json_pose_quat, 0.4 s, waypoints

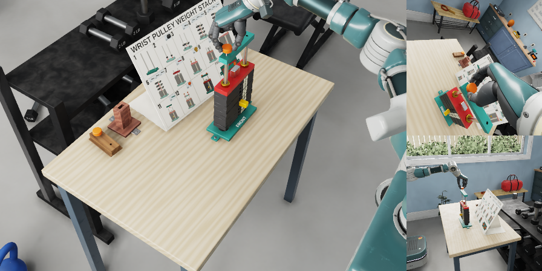R 634 -447 338, 0 1 -100, 87 50 0, 21, tips 15 29 124, 24 65 125, 6 65 124, -10 43 56, -22 42 51. Base. Camera 122 433 1108, 37 -55 -75, -83 -56 0
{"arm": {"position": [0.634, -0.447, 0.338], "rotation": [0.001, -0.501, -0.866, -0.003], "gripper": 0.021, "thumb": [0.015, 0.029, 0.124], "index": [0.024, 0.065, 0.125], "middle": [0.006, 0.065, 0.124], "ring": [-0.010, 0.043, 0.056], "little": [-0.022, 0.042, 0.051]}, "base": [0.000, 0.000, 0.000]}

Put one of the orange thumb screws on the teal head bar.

{"arm": {"position": [0.633, -0.446, 0.331], "rotation": [-0.001, -0.504, -0.864, -0.001], "gripper": 0.006, "thumb": [0.017, 0.048, 0.118], "index": [0.023, 0.055, 0.122], "middle": [0.005, 0.057, 0.121], "ring": [-0.011, 0.042, 0.056], "little": [-0.021, 0.041, 0.052]}}
